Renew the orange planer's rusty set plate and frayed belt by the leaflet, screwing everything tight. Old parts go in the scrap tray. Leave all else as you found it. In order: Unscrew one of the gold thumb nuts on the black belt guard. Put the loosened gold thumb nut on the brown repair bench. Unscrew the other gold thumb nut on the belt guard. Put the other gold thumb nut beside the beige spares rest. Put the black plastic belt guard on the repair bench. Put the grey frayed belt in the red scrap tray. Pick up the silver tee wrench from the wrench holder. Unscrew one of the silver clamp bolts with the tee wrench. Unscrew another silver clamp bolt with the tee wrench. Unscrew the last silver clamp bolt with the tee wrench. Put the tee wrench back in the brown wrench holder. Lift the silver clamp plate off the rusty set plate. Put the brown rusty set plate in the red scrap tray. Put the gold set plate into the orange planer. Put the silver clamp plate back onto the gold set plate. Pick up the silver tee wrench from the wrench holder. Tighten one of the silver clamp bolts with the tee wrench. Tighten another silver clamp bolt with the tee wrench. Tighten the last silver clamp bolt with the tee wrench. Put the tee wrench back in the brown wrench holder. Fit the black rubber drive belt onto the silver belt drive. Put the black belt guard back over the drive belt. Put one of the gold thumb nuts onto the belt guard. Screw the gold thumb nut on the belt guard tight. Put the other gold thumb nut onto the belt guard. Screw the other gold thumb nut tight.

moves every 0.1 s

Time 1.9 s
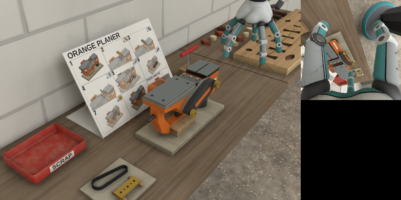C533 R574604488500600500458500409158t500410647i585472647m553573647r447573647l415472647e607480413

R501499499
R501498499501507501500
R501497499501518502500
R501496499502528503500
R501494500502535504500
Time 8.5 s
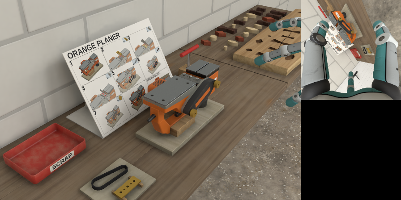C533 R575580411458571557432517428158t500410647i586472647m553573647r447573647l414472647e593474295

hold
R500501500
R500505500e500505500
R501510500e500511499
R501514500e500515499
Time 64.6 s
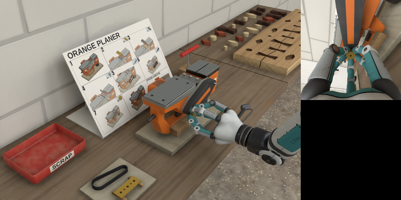C533 R532646458423500564466584459020t500482647i518496647m510514645r490514646l483494646e587566356

R500499498541500466500m492486491
R500499498541500466500i480502489
R500499498541500466500
R500499498541500466500
R500499498541499466500
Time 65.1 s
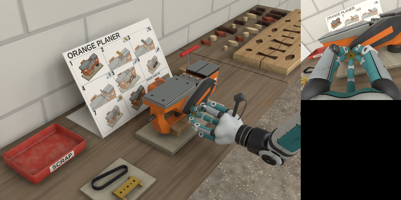C533 R532646458423500564526591531020t500482647i518496647m510514646r490515646l483494646e587566356

R500499498541499466500i480501488r510484490
R500499498541500466500
R500499498541500466500
R500499498540500466500
R500499498540500466500
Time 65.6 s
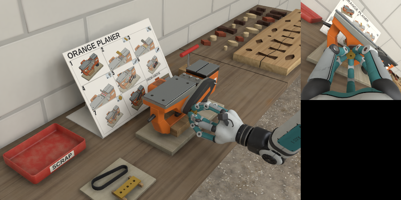C533 R533646458423500563562518576020t500482647i517496646m510514646r490514647l483494646e588566356

R500499497541500466500
R500499497541500466500i479500488m493486491r510484490
R500499498541500466500
R500499498541500466500
R500499498541500466500
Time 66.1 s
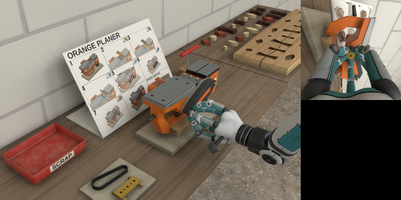C533 R533646458423500564544428553020t500482647i517495646m510514645r490515647l483494646e588566356

R500500498540500466500
R500500498540500467500
R500500498539499468500
R500500498536499470500
R500499498524500480500
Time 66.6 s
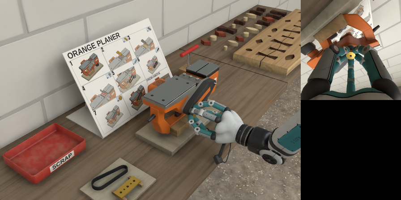C533 R533646458422500563492401490020t500482647i517495646m510514645r490515647l483494646e588566356

R500499498510500491500
R500500498502500498500
hold
Rt500512494i482500490m494488493r508486492l514505492
R500500498499500501500t500505498i492500496m498495497r503494497l506502497
Rt500499500i501500500m501500500r501500500l500499500
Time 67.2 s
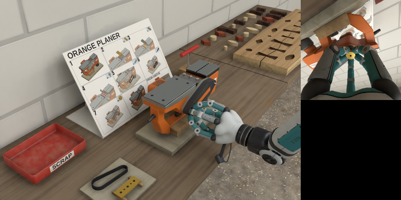C533 R532646458423500563488402485020t500482647i517495646m510514645r489515647l482494646e588566356

R500500498498500502500r500501500
R500500498497500502500m500501500l500500499
R500499499492500506500t500499499i500499499m500501499r500500499l500500499
R500499499486500512500t500498500i502499500m501502500r499501499l498499500
R500499499477500519500t500496500i503499500m502502500r498502499l497499500
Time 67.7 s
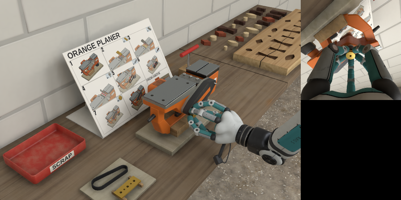C533 R532646458423500563498400498025t500479647i519495646m512516645r488517647l480494646e588566356

R500499499470500525500t500497500l497499500
R501498499464500530500l499499500
R501499499461500533500i501499500r499501500
R501499499460500534500i501499500l501500500
R500499499459500534500m500501501
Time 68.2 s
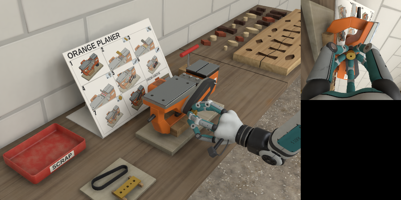C533 R532646458423500563542425551030t500476647i521494646m513518646r486519647l478492646e588566356

R501498499459500534500
R501498499459500535500l499500500
R501499499459500535500l499500500
R500499500459500534500
R500499499459500534500
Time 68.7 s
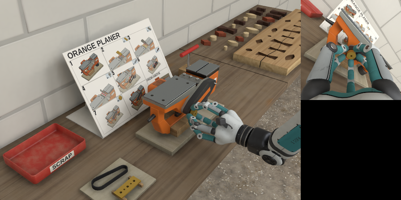C533 R532646458423500563563515576031t500476647i522493646m513519647r486519647l478493646e588566356

R500499499459500534500
R501499499459500535500
R501499499459500535500
R501499499459500534500
R500499499459500534500
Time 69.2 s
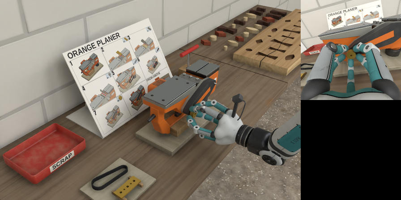C533 R532646458423500563521595525031t500476647i522493646m513519647r486519647l477493646e588566356

R500498499459500534500
R500499499459500534500
R501498499459500534500
R501499499458500535500
R501499499458500535500
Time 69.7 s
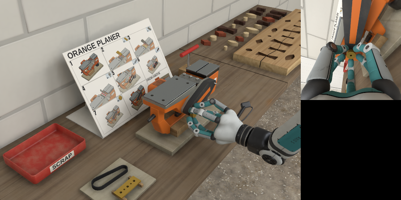C533 R532646458423500563461579452031t500476647i522493646m513519647r486519647l477493646e588566356

R500499499459500534500
R500498499459500534500
R500498499459500534500
R501499499459500534500
R501499499461500533500
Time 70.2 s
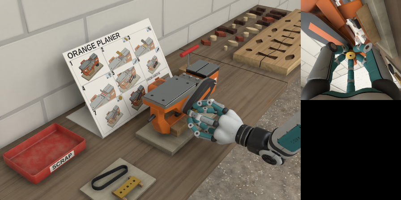C533 R532646458423500563437492423031t500476647i522493646m513519647r486519647l477493646e588566356

R501499499464500530500
R500499499475500520500
R500499499489500509500
hold
hold
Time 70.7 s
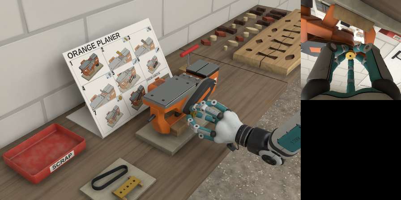C533 R532646458423500563446446435031t500476647i522493646m513519647r486519647l477493646e588566356

R501498499501500499500t500501500m500499500r500499500
R501498499502500499500t500504500i496501500m497496500r502496500l503501500
R501499499502500498500t500505500r503496500l504501500
R500499499504500496500t500505500i495501500m497495500r503496500
R500498499516500487500t500505500i495501500m497495500r504496500l504502500
